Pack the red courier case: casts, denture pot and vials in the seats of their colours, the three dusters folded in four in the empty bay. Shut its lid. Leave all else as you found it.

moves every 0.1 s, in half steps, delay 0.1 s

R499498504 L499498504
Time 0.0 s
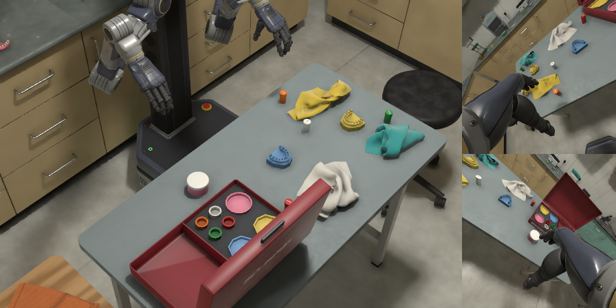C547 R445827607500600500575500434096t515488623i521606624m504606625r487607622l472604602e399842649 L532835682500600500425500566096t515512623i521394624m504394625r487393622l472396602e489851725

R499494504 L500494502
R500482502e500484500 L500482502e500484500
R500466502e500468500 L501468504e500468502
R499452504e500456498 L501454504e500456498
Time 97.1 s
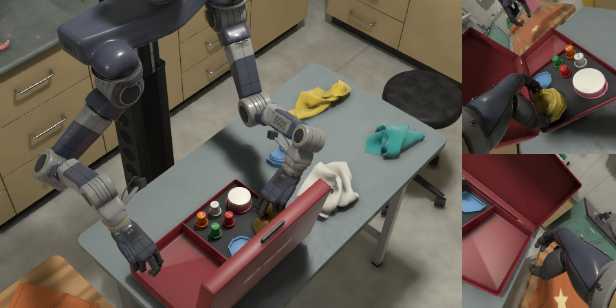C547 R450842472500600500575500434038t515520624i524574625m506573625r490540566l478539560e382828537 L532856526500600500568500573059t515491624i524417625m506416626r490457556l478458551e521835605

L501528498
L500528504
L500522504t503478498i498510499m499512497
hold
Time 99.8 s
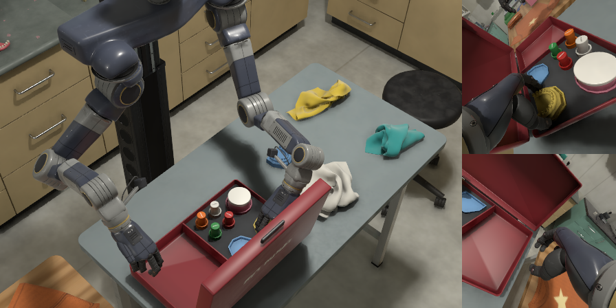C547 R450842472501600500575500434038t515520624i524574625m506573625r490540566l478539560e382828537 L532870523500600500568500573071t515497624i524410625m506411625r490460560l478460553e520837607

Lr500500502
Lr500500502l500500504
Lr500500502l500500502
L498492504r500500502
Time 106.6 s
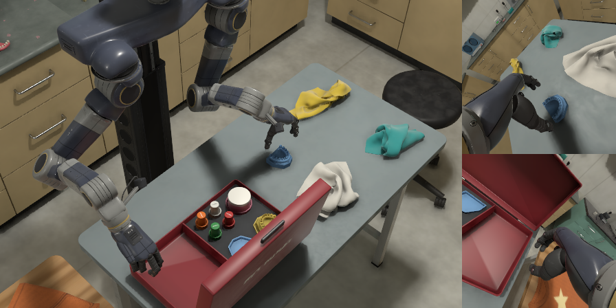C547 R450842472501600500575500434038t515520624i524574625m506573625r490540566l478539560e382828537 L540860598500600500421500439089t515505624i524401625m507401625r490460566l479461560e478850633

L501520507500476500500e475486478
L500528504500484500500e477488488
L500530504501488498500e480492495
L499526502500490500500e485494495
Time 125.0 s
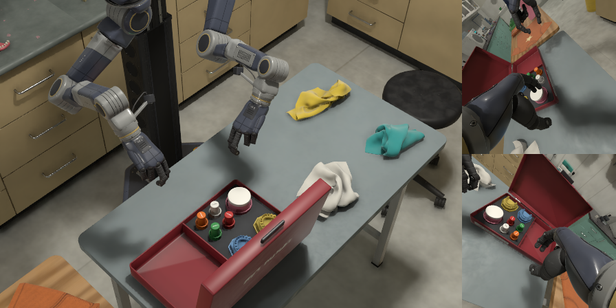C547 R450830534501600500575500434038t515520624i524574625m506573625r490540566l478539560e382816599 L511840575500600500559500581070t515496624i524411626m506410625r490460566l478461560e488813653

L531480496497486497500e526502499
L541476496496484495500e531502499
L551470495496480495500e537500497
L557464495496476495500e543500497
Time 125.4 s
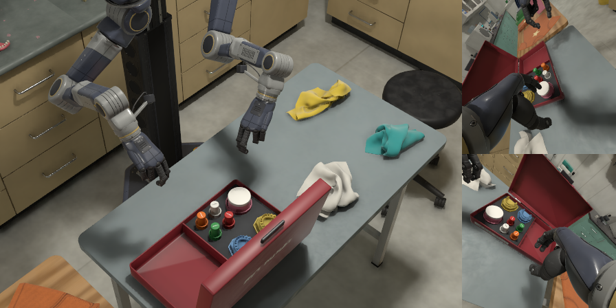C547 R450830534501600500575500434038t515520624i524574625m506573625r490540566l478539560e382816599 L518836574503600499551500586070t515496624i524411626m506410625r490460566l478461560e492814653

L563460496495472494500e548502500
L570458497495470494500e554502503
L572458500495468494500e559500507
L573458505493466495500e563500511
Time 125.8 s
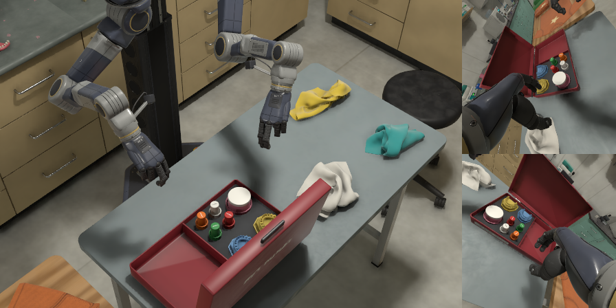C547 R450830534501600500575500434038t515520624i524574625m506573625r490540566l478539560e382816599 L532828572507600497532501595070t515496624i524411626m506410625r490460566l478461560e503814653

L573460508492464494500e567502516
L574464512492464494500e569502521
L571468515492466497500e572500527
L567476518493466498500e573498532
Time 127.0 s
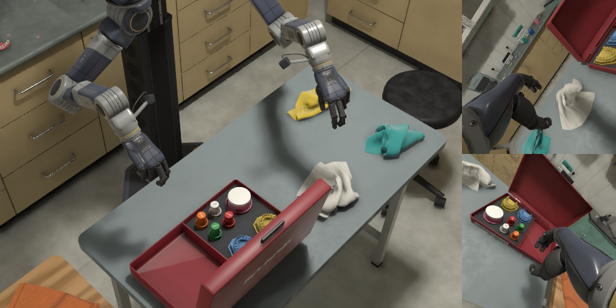C547 R450830534501600500575500434038t515520624i524574625m506573625r490540566l478539560e382816599 L574821584515599494458512590070t515496624i524411626m506410625r490460566l478461560e545814677

L531550547499476508500e535494555
L527550548502476509500e529494551
L521550548502478509500e524494548
L517550546502480509500e520494547
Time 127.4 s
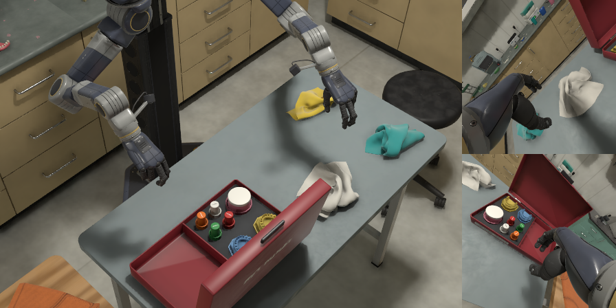C547 R450830534501600500575500434038t515520624i524574625m506573625r490540566l478539560e382816599 L581831594510599497440508580070t515496624i524411626m506410625r490460566l478461560e553813690

L514546543501482510500e516494542
L512540540501484507500e513496536
L509536537502486506500e509496529
L505528530502490506500e507496523
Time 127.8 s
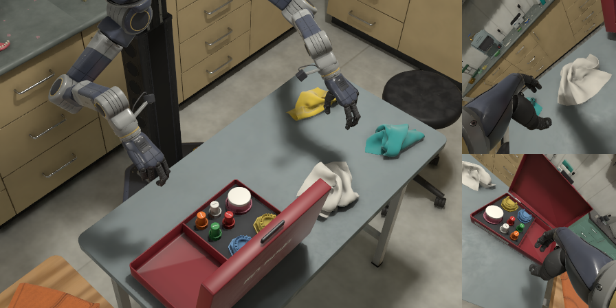C547 R450830534501600500575500434038t515520624i524574625m506573625r490540566l478539560e382816599 L584842604504600499429503571070t515496624i524411626m506410625r490460566l478461560e557812699

L504520523501492504500e506496516
L502512514500494503500e502498509
L501504507
hold
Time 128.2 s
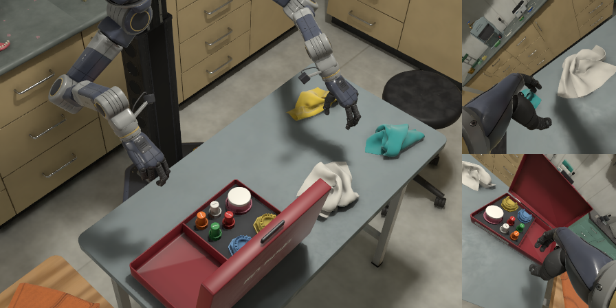C547 R450830534501600500575500434038t515520624i524574625m506573625r490540566l478539560e382816599 L585847608500600500425500566070t515496624i524411626m506410625r490460566l478461560e558811704

hold
R501500504 L500500503500502500500t500499500m500501500
R512502508500498500500 L500500500500506500500i500501500
R528502513500496500500 L502502499500510500500t500498500i499500500
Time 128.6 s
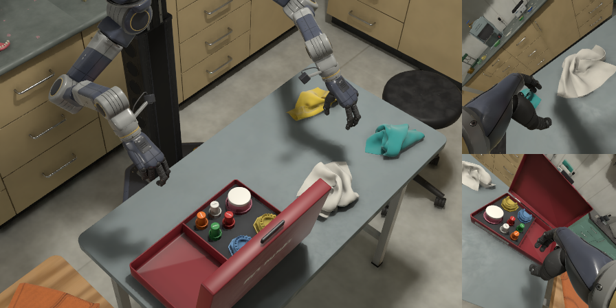C547 R451830534500600500575500434038t515520624i524574625m506573625r490540566l478539560e382816599 L585847608500600500425500566070t515496624i524411626m506411625r490460566l478461560e557812704

R541504517500494500500 L502502496500514500500t500494500i499502500m500502500l501500499
R550508520500494500500 L502504496500514500500t500497500i500503500m500503500l501500500
R558510524500496500500 L503504495500514500500t500494500i500503500m500503500
R563510527500496500500 L502504493500514500500t500499500i500502500m500502500
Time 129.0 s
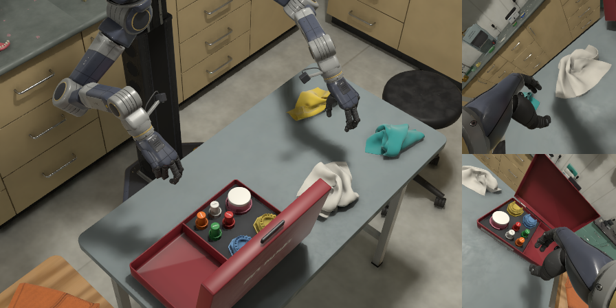C547 R460832538500600500578500437038t515520624i524574625m506573625r490540566l478539560e386817596 L585848607500600500432500574063t515492624i524413625m506413625r490460566l479461559e558811704

R569512530500494500500e527504473 L502506490500514500500
R576512532499494498500e530502471 L502506490498514501500i500502500m500502500
R580512531497496500500 L502506490498512501500t500496500l500500499
R582514532500496500500 L502508490499512498500t500499500i500503500m500503500l500499500
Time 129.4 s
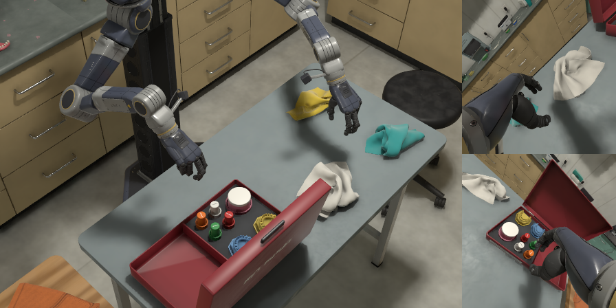C547 R476835544500600500580500440038t515520624i524574625m506573625r490540566l478539560e392818591 L586850605500600500440500580060t515490624i523415625m506415625r490460566l479461560e558810703

R584516532500494500500 L504510489499514498500t500495500
R587516533500494500500 L504510489500514500500t500499500i500502500m500502500l500500501
R587518533499496498500 L505508488500514500500t500496500i500502500m500502500l500501500
R583518531499496498500e557494471 L505508488500514500500t500501500i501500500m500501500
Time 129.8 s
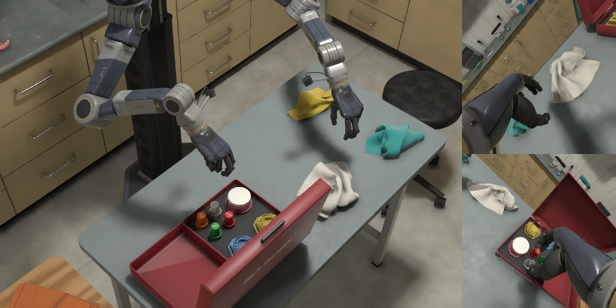C547 R495839550500600501583501444038t515520624i524574625m506573625r490540566l478539560e403819584 L587852602500600500449500586053t515486624i523418626m506418625r490460566l479461560e559810701

R582518529500494500500e557490471 L502510487500514500500t500496500i500502500m500503500l500500499
R579516526499494498500e561492476 L502510487499512498500t500501500i500501500m500501500l501500500
R575518525499496498500e559494480 L502512487500512500500t500496500i500503500m500502500
R572518522499496498500 L502512487498514501500t499500500m500502500
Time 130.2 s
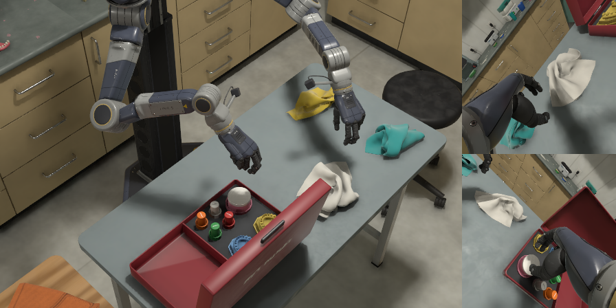C547 R514843556500600500585500447038t515520624i524574625m506573625r490540566l478539560e416818578 L588855598500600500458500591050t515485624i524420626m506420625r490460566l479461559e559808699

R568520517500494500500 L502512487498514501500t500496500
R567522513500494500500t500501500i500501500 L502510487499514498500t500499500i500502500m500502500
R567526510499494498500i500499500 L504512489499514498500t500496500i500503500m500502500
R569530509499494498500 L504514489500514500500t500501500i500501500m500501500
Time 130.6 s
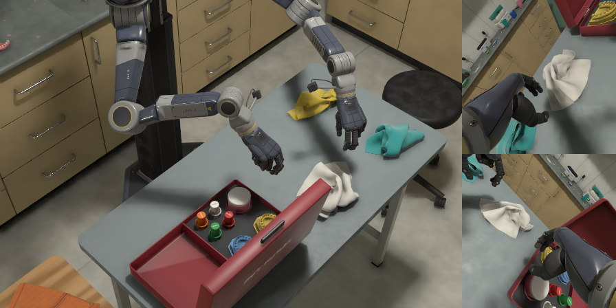C547 R529848559499600500587501450038t515520624i524574625m506573625r490540566l478539560e429816575 L589858595500600500468500595045t515482624i524422626m506423625r490460566l479461560e559808695

R570530507500494497500 L502514490500514500500t500496500i500502500m500503500l500500499
R570530507500494497500t500501500i500501500 L502514490500512500500t500501500i500501500m500501500l499500500
R568532507499494498500t499500500i500500501 L501516492500512500500t500495499i500503499m500503499r500500499l500500499
R563534505499494498500t500499500e561482502 L501516492499514498500t500501500i500501500m500501500r500500501l500500501
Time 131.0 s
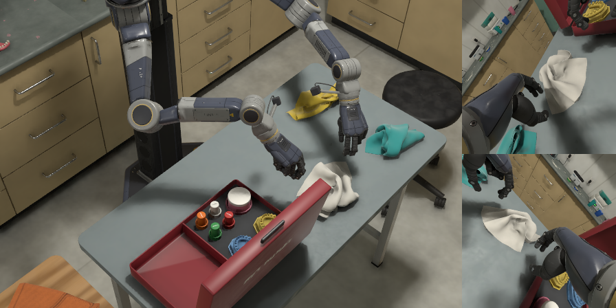C547 R545855561499600501589501455037t515521624i524573625m506573625r490540566l478539560e442814575 L590861592500600501478499598041t515480624i524424626m506425625r490460566l478461559e558807691

R556534504499494498500t500499500i500499500 L499516493499514498500t500496500i500502500m500502500r500499500l501500500
R551534503499494498500t501500500m500499500 L500516494500514500500t500500501i500502500r500500501
R540536503499494498500t500501500 L500516494500514500500t500496500m500502500r500500499
R530538503 L500518497500512500500t500501500i500501500m500501500r500501500
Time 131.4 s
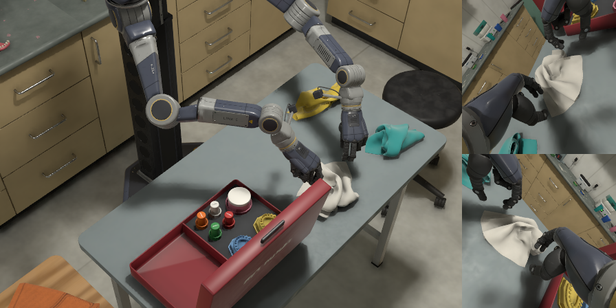C547 R558863562499600500591501459037t515521624i524572625m506573625r490540566l478539560e454811577 L590866590500600500489500599036t515478624i524427625m506427625r490460566l479461559e557806687

R514544501500498497500 L498530501r500500501
R501548502 L496542501500502500500r500500501
R496550501 L497548503
R498546501 L496548501
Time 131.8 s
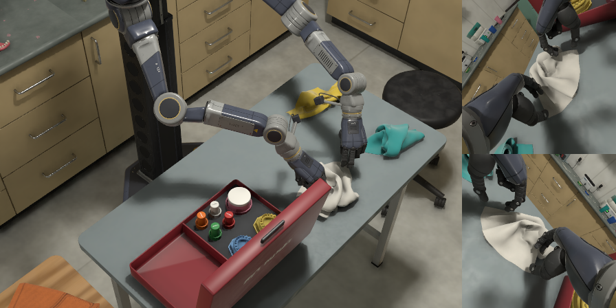C547 R561874562500600500592500460036t515521624i524572625m506572625r490540566l478539560e459812580 L590873590500600501493499600036t515479624i524428625m506428625r490460566l479461559e554807683

R498536501500500500500 L497538503
R498524501 L497524503
R498514501 L497514503
R497510503 L497510503
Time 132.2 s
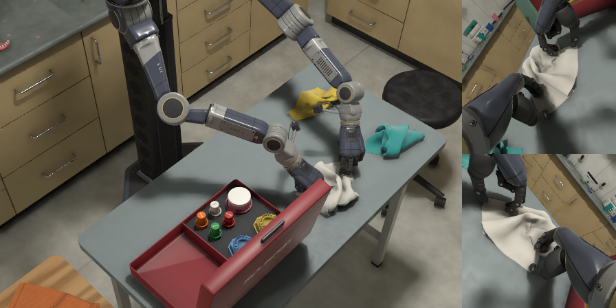C547 R561881562500600500592500461036t515521624i524572625m506572625r490540566l478539560e460814583 L590881590500600501493499600036t515479624i524428625m506428625r490460566l479461559e551808679

R496506501
R496506501 L498504504
Rm501501501
hold
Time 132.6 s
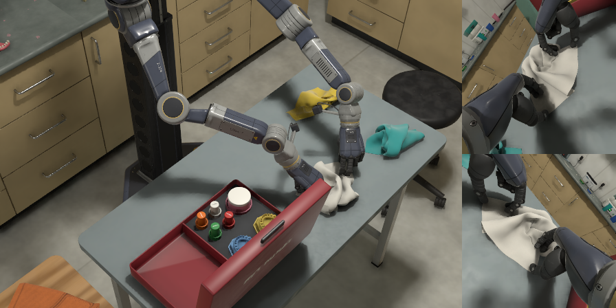C547 R561881562501600500592499461036t515522624i524572625m506572625r490540566l478539560e461814583 L590882590500600500493500600036t515479624i524428625m506428625r490460566l479461559e551808677

R497502503
R497488503 Lm500499500
R497472503m500501501e497488487 Lm500499501
R498460501 Lt499499500i500499501m500498501
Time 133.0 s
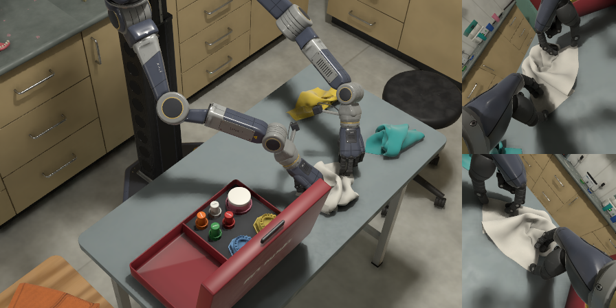C547 R561880562500600500592500460036t515522624i524572625m507573626r490540566l478539560e460814583 L591882589500600500493500600036t515479624i524428625m506428625r490460566l479461559e551808677

R497460500t500502500i500497500m500497500
R495478507t500504499i500498500m499497499r500500499l501500499
R492494512t500503500i500498500m500496499r500500499l501500500 Li500498500
R492504515
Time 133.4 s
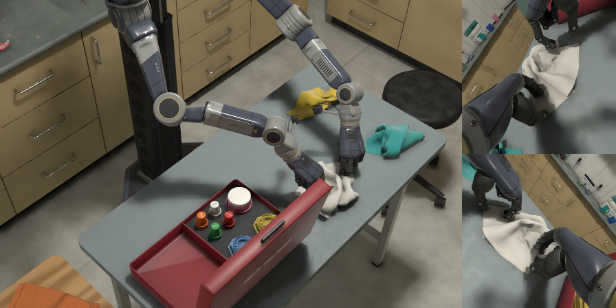C547 R560874562500600500592500460032t515524624i524570625m506570625r490540566l479539559e459812580 L591882589500600500493500600035t515479624i524429626m506428625r490460566l479461559e551808677

R493508514t500505499i499498499m500497499r500500499l500501499
R494524508t500499500i499500500m499500500r500500501l500501500 Li500498500
R497536503t500504499i500498500m500498500r500500499
R500530500t500500501i501499501m500499501r500500501l500500501
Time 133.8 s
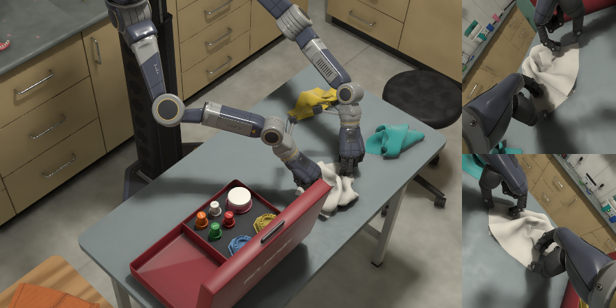C547 R559878564500600500592500460028t515526624i523569625m506568625r490540566l479540559e457814581 L591882589500600500493500600036t515479624i524428625m506428625r490460566l479461559e551808677

R502518499t500501500i501500500
R502510499t500505499i500498499m500497499r500500499l500500499 Lt501500501m501498501
R500506500t500499500i500498500m500499500r500500501l500499500
Rt500499500i500501500r500500501
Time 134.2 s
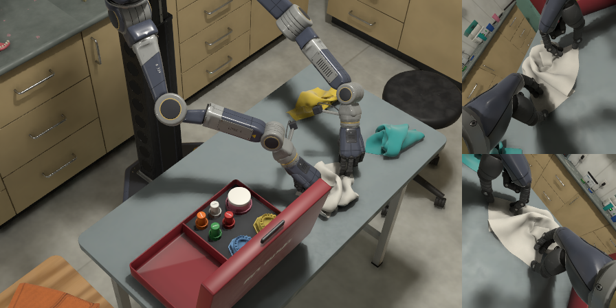C547 R560882564500600500592500460022t515530623i524567625m506566625r490540565l479539559e459815583 L591882589500600500493500600036t515478625i524427625m507428625r490460566l479461559e551808677

Rt500502500i500499500m500499500r500500499l501500500
R498502501t501507499i499498500m500497499r500500497l501500497 Lt500500499i500501500m500499500
hold
Rt500503500r500500497l501500497 Lt500501499m499499500
Ri500499500m500499500r500500497l500500497
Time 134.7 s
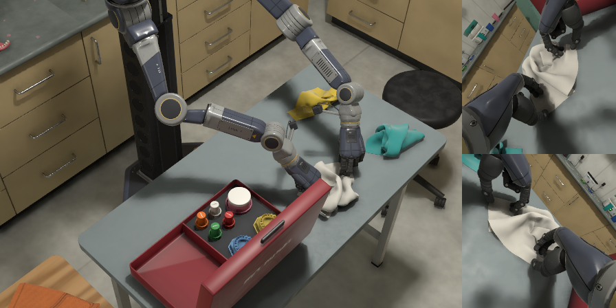C547 R560882564500600500592500460016t516534623i523566625m506563624r490540564l479539557e459815583 L591882589500600500493500600036t515478624i524427625m507427625r490460566l479461559e551808677

Rt499498501r500500497l500501498 Li500501500
Rt500501500i500498500m500498500r500501498 Lt500496500i500505500m500504500
Rt500508498i500495499m500495499
Rt501515495i499491498m500492498r500501499l500501499 Li500505500m500505500
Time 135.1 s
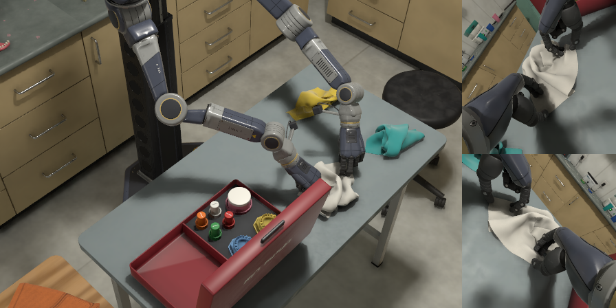C547 R560882564500600500592500460014t516534623i523564625m506562624r490540560l479540554e459815583 L591882589500600500493500600035t515478624i524428625m506428625r490460566l479461559e551808677

Rt501516494i499491497m500492497r500501498l500501498 Lt500497500i500505500m500504500
Rm499494498r500501497 Li500505500m500504500
Ri500495498m499494498l500501498 Lt500497500i500505500m500504500
Rt501509496r499501498 Lt500497500i500505500m500504500
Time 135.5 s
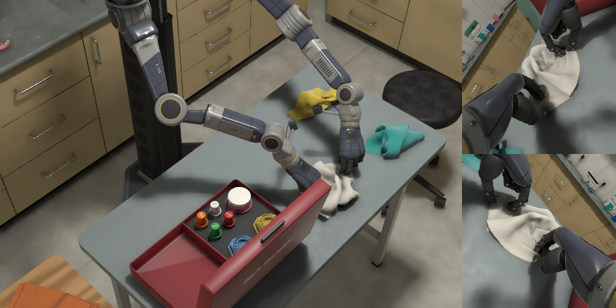C547 R560882564500600500592500460000t516543621i523558623m506557623r490541558l479541553e459815583 L591882589500600500493500600025t515474624i524435625m506434625r490460566l479461559e551808677

Rt501510497i499495499m500494498l500501499 Lt500497500i500505500m500504500
Ri499494499r500501499 Lt500497500i500505500m500504500
Rt500510496r500501499 Lt500496500i500505500m500504500
Rt500511495i499493498m500493497 Li500505500m500504500
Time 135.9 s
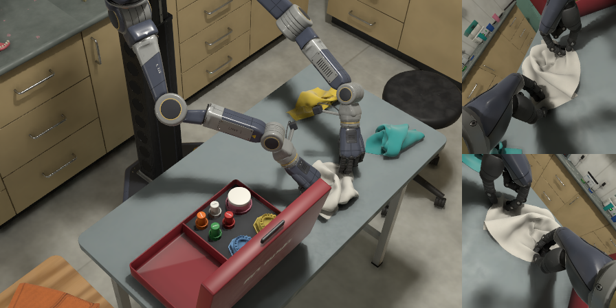C547 R560882564500600500592500460000t517544621i523558624m506555624r490542556l478542551e459815583 L591882589500600500493500600016t515471624i524441625m506439625r490460566l479461559e551808677

R498498501i499492498 L497502505t500496500i500505500m500504500
R497492503 L497494505t500496500i500505500m500504500
R497484503t500512495m500492497 L495486507t500496500i500505500m500504500e511496512
R495476504 L495476507t500496500i500506499m500504500e515494517
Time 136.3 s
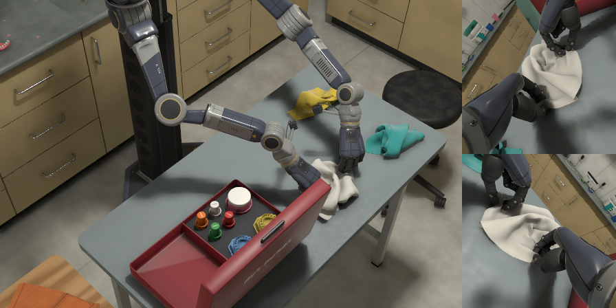C547 R560881564500600500592500460000t517544621i523557625m506555624r490543556l478542551e458815583 L591882590500600500493500600006t515467624i524447626m506444625r490460566l479461559e551808678

R493468504t500513495 L494466508t500496500i500505499m500504500
R490458506i499492497 L489456512t500495500m500505500
R485452508m499492496e487490485 L486452518t500494500i499503499m500505500
R484454506t500514494e485488483 L486454520t500493500m500505500
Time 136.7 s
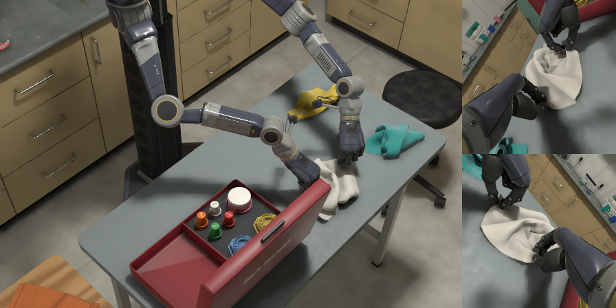C547 R559875565500600500592500460000t517543622i524557625m507555624r490543556l478542551e456815581 L590875591500600500493500600000t515465625i525451625m506448626r490460566l479461559e554808684

R486464505 L489462518t501491497i498505498m500504498r500500499
R493480504 L494480511t502482494i497509497m499509495r500500497l500499498
Lt503475490i495512495m498513493l500500497
Lt503474490m498512493r500500497
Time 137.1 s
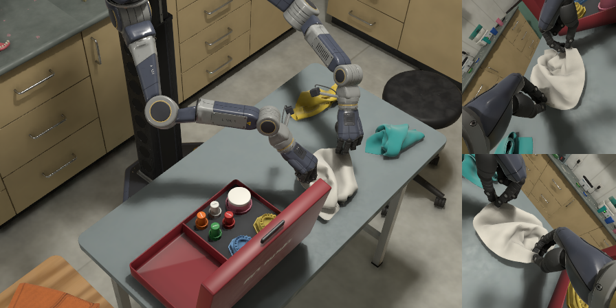C547 R556867566500600500592500460000t517544622i524557625m506554624r490543556l478542551e453813578 L588867594500600500493500600000t514464625i525451625m507450626r490460565l479461559e557808691

L497498500r500500497l501500498
Li497512495r500500497l501499498
Lr500500497l501499498
Li496511495r500500497l500500498
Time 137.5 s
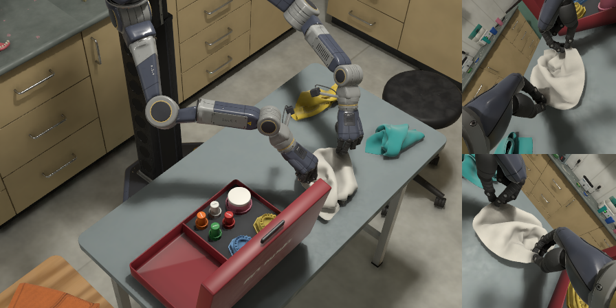C547 R556867566500600500592500460000t517544622i524557625m506554624r490543556l478542551e453813578 L588867594500600500493500600000t514463625i524452625m508451626r490460561l479461555e557808691

Li495508496l500500498
Lr500499497l500500498
Ll500499498
hold
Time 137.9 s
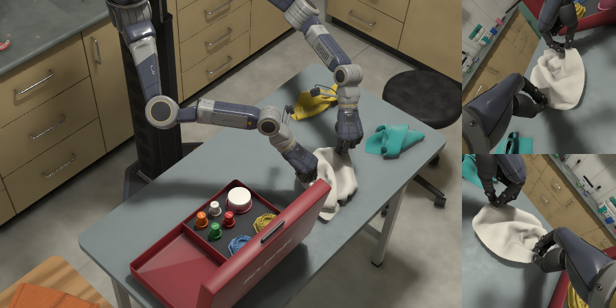C547 R556867566500600500592500460000t517544622i524557625m506554624r490543556l478542551e453813578 L588867594500600500493500600000t514463625i526453624m508450626r490460558l479460553e557808691

Lr499499499l500499499
R496494501 L497494505l500499499
R491480502 L494480508500492500500r500498499
R486464502500502500500 L489464512500486500500
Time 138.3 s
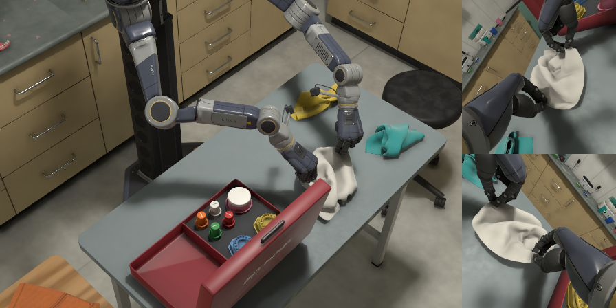C547 R556867566500600500592500460000t517544622i524557625m506554624r490543556l478542551e453813578 L587867595500600501492499600000t514462625i525453625m508450626r490459556l478459551e557808691

R480448502500504500500 L485448516500484500500
R477438501500504500500 L482438521500482500500
R474430501498504501500 L480430526500482500500r499499500e516486531
R470426502498504501500 L479426524500484500500
